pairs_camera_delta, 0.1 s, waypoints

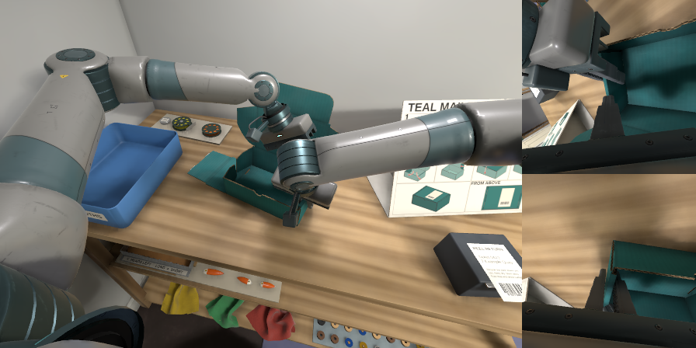R 122 74 631, 22 34 91, -87 -35 35, 14. L 132 11 620, 51 76 40, -70 10 70, 0. Base. Head 24 44. Camera 530, 1 -71 -70

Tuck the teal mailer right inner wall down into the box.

R: position x=+0 y=-1 z=+3 rotation rx=-0.1 ry=+0.2 rz=+0.3 | L: position x=+0 y=+0 z=+3 rotation rx=-0.2 ry=+0.1 rz=+0.0 grip=+10 | base forward=+0 left=+0 turn_left=+0.0 | head pan=+0.2 tilt=-0.1
